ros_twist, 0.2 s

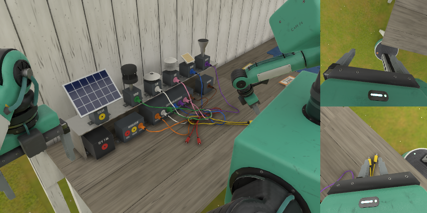R 369 -544 103, -33 -39 -86, -76 65 0, 27. L 413 388 453, 0 1 -100, 0 -100 -1, 110. Base. Camera 18 453 814, 58 -58 -57, -73 -68 -5

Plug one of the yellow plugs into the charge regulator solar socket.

right_twist: {linear: {x: -0.032, y: -0.029, z: -0.125}, angular: {x: 0.01, y: -0.02, z: -0.28}}
right_gripper: {position: 0.027}
left_twist: {linear: {x: 0.002, y: 0.001, z: -0.001}, angular: {x: 0.00, y: 0.00, z: 0.00}}
left_gripper: {position: 0.110}
cmd_vel: {linear: {x: 0.000, y: 0.000}, angular: {z: 0.00}}
